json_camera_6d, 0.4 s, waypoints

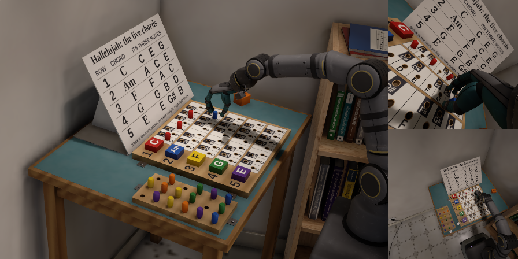R 69 -55 1724, -10 82 56, -83 -38 41, 25, tips 12 21 104, 20 58 105, 5 58 105. Base. Camera 918, 7 -85 -52
{"arm": {"position": [0.069, -0.055, 1.724], "rotation": [-0.546, 0.421, -0.725, -0.832, -0.379, 0.406], "gripper": 0.025, "thumb": [0.012, 0.021, 0.104], "index": [0.020, 0.058, 0.105], "middle": [0.005, 0.058, 0.105]}, "base": [0.000, 0.000, 0.000]}

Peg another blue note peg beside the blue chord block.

{"arm": {"position": [0.078, 0.027, 1.586], "rotation": [-0.391, 0.468, -0.792, -0.915, -0.293, 0.279], "gripper": 0.025, "thumb": [0.013, 0.020, 0.104], "index": [0.020, 0.058, 0.105], "middle": [0.006, 0.058, 0.105]}, "base": [0.000, 0.000, 0.000]}
